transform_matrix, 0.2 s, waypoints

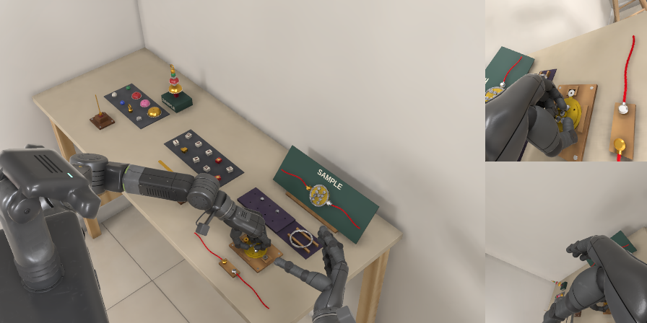R 465 -50 346, -28 94 17, 96 29 -5, 96, tips 15 -12 123, 21 106 124, 4 106 125, -13 107 122, -28 104 102. L 476 234 11, 8 -6 -99, -82 57 -10, 5, tips 18 -31 106, 18 -60 106, 6 -44 74, -10 -41 65, -21 -39 59. Camera 115 -667 1228, 26 69 -68, 92 -39 -4
right matrix: 0.097 0.955 -0.280 0.465 -0.150 0.292 0.945 -0.050 0.984 -0.050 0.172 0.346; gripper: 0.096; thumb: 0.015 -0.012 0.123; index: 0.021 0.106 0.124; middle: 0.004 0.106 0.125; ring: -0.013 0.107 0.122; little: -0.028 0.104 0.102
left matrix: -0.572 -0.816 0.083 0.476 -0.820 0.569 -0.060 0.234 0.002 -0.103 -0.995 0.011; gripper: 0.005; thumb: 0.018 -0.031 0.106; index: 0.018 -0.060 0.106; middle: 0.006 -0.044 0.074; ring: -0.010 -0.041 0.065; little: -0.021 -0.039 0.059

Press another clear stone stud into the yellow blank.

right matrix: 0.099 0.955 -0.279 0.466 -0.151 0.291 0.945 -0.050 0.984 -0.051 0.173 0.347
left matrix: -0.567 -0.822 0.064 0.480 -0.824 0.564 -0.049 0.243 0.004 -0.080 -0.997 0.021; gripper: 0.018; thumb: 0.018 -0.026 0.106; index: 0.015 -0.075 0.112; middle: 0.006 -0.043 0.074
